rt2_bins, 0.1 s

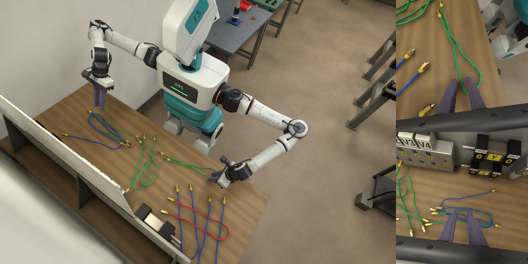R 401 -298 241, 35 0 -94, 0 -100 0, 24. L 290 332 21, 0 -47 -89, -100 0 0, 26. Base. Camera 767 444 1095, -51 -26 -82, -56 83 9

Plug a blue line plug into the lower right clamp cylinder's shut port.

0 128 128 128 128 128 128 206 128 128 131 128 128 128 204 128 128 128
